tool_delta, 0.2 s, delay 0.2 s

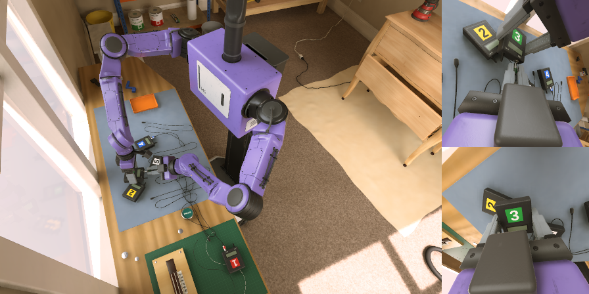R -330 1014 540, 3 99 -17, -14 17 98, 64. L -258 1012 558, -84 53 15, -12 -44 89, 9. Base. Camera 1860, 4 82 56, 100 -5 0

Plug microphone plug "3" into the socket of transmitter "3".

R500500500500500500490 L505500504500500500492
